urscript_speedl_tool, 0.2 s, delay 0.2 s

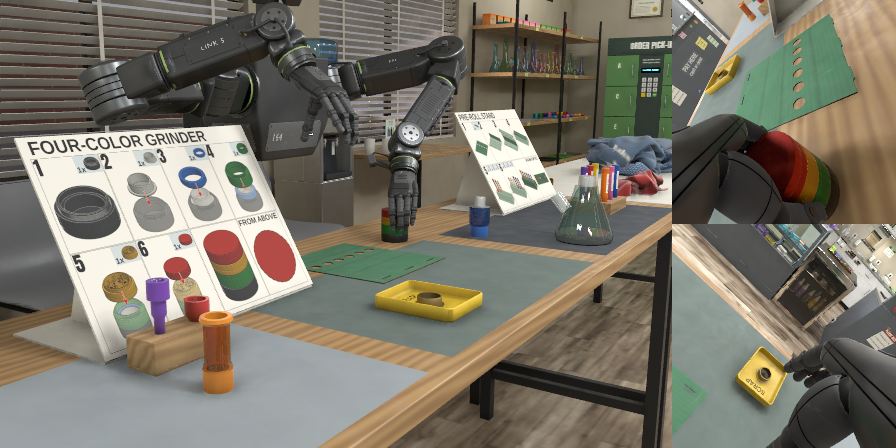R -12 72 1180, 0 100 0, 83 0 -56, 81, tips 13 -10 103, 18 89 104, 3 89 105, -11 90 102, -24 88 86. L 131 284 1532, 0 100 0, 16 0 99, 49, tips 23 -11 104, 16 -75 105, 1 -72 104, -10 -67 103, -23 -69 92. Base. Camera 319, 0 18 98, 100 0 0

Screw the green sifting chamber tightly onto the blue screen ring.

speedl(in_tool([0.000, 0.000, 0.000, 0.00, 0.00, 0.00]), a=5) # right
rq_move(0) # right
set_thumb([0.000, 0.000, 0.000]) # right
set_index([0.000, 0.000, 0.000]) # right
set_middle([0.000, 0.000, 0.000]) # right
set_ring([0.000, 0.000, 0.000]) # right
set_little([0.000, 0.000, 0.000]) # right
speedl(in_tool([-0.005, -0.001, -0.021, 0.00, 0.00, -0.33]), a=5) # left
rq_move(93) # left
set_thumb([0.009, 0.056, 0.006]) # left
set_index([0.001, -0.039, 0.000]) # left
set_middle([-0.005, -0.020, 0.000]) # left
set_ring([0.000, -0.011, 0.000]) # left
set_little([0.000, -0.011, 0.000]) # left
set_base([0.000, 0.000, 0.00])
